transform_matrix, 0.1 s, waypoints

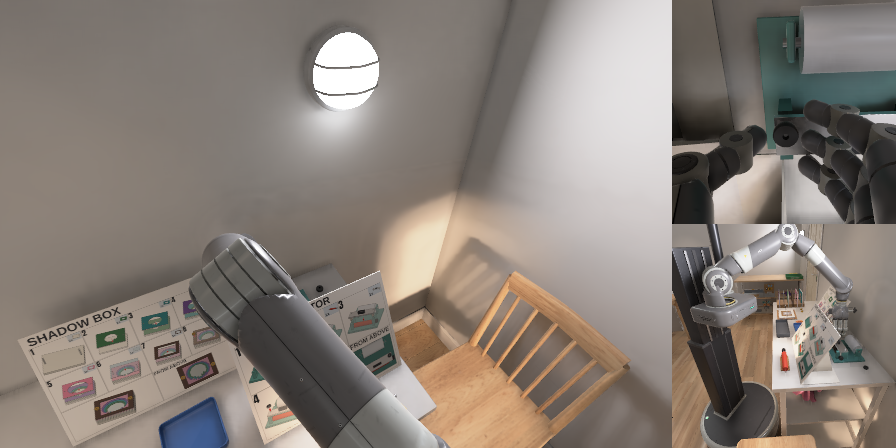R 583 376 101, 0 0 -100, 39 -92 0, 32, tips 0 -29 176, 30 26 178, 0 27 178, -30 26 178. Base. Camera 25 156 937, 77 -1 -64, -1 -100 0
matrix: 0.921 0.390 -0.003 0.583 0.390 -0.921 0.004 0.376 -0.001 -0.004 -1.000 0.101; gripper: 0.032; thumb: 0.000 -0.029 0.176; index: 0.030 0.026 0.178; middle: 0.000 0.027 0.178; ring: -0.030 0.026 0.178
base: 0.000 0.000 0.000

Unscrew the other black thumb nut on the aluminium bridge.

matrix: 0.992 0.127 0.001 0.583 0.127 -0.992 -0.005 0.376 0.001 0.005 -1.000 0.099; gripper: 0.033; thumb: 0.000 -0.030 0.176; index: 0.030 0.025 0.178; middle: 0.000 0.027 0.179
